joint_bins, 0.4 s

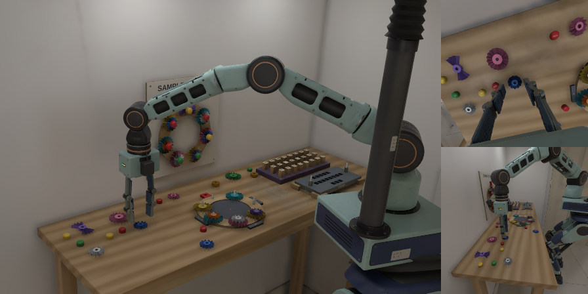R joints -54 62 11 57 -10 62 43, 363 563 829, -1 0 -100, 36 -93 0, 50. Torso joints 328. Base. Camera -856 788 1490, 88 -33 -35, -33 -94 5

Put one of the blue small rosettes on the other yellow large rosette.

128 132 128 128 128 125 128 93 128 128 128 128
